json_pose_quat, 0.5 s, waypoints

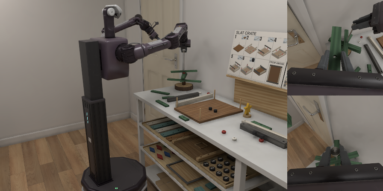R 733 3 334, 50 50 -71, 71 -71 0, 22. L 627 164 400, 61 -35 -71, -50 -87 0, 29. Base. Camera -772 -1692 668, 51 80 -30, 83 -55 -4
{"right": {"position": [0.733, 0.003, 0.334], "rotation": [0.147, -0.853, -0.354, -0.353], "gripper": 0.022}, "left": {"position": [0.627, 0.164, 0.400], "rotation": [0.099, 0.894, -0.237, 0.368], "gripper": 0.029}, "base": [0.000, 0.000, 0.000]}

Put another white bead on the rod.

{"right": {"position": [0.733, 0.003, 0.245], "gripper": 0.000}, "left": {"gripper": 0.000}, "base": [0.000, 0.000, 0.001]}
